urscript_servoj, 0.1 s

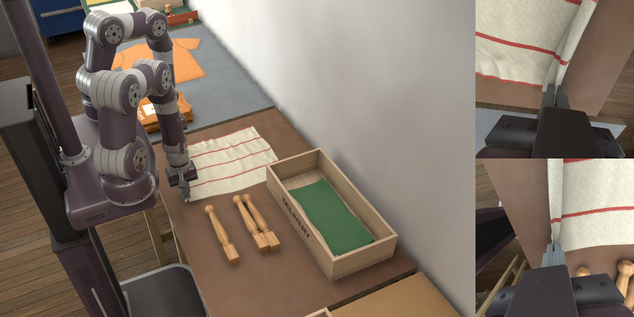R joints -50 18 78 80 -5 3 -36, 228 7 833, 1 0 -100, 100 0 1, 2. L joints 24 24 68 92 -1 -5 -113, 272 284 830, -1 0 -100, -100 0 1, 8. Torso joints 801. Base. Camera 67 -1070 1923, 24 71 -66, 93 -37 -6
servoj([-0.8678, 0.3148, 1.3626, 1.3994, -0.0843, 0.0587, -0.6206]) # right
rq_move(249) # right
servoj([0.4191, 0.4273, 1.1935, 1.6117, -0.0178, -0.0856, -1.9676]) # left
rq_move(233) # left
set_torso([0.801])
set_base([0.000, 0.000, 0.0000])

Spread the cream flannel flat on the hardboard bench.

servoj([-0.8820, 0.3426, 1.3694, 1.3948, -0.0580, 0.0257, -0.6323]) # right
rq_move(208) # right
servoj([0.4255, 0.4479, 1.2089, 1.5993, 0.0017, -0.1157, -1.9939]) # left
rq_move(221) # left
